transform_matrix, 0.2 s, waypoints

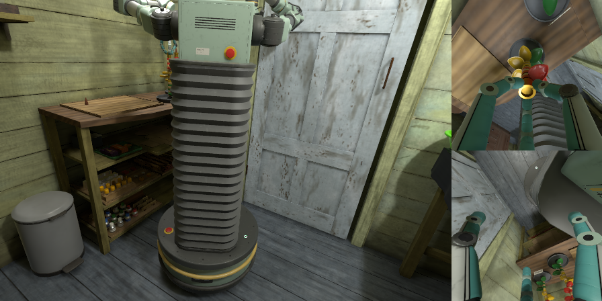R 239 -137 1171, 0 0 -100, 0 100 0, 142, tips 0 -82 147, 71 41 147, -71 41 147. L 515 329 1097, 0 0 -100, 78 -63 0, 24, tips 0 20 146, 17 -4 145, -21 -11 146. Base. Camera -1017 -82 1117, 92 1 -39, 4 -100 6
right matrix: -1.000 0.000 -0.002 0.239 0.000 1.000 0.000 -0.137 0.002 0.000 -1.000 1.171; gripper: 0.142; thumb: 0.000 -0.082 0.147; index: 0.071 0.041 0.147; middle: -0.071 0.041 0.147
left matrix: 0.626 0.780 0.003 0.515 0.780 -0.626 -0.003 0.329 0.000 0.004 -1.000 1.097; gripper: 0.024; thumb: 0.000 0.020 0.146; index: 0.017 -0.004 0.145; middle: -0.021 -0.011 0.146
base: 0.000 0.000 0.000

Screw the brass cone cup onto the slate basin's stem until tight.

right matrix: -1.000 0.000 -0.002 0.239 0.000 1.000 -0.001 -0.138 0.002 -0.001 -1.000 1.171
left matrix: 0.622 0.783 0.002 0.513 0.783 -0.622 -0.004 0.328 -0.002 0.004 -1.000 1.096; gripper: 0.027; thumb: 0.000 0.022 0.146; index: 0.019 -0.006 0.145; middle: -0.022 -0.014 0.146
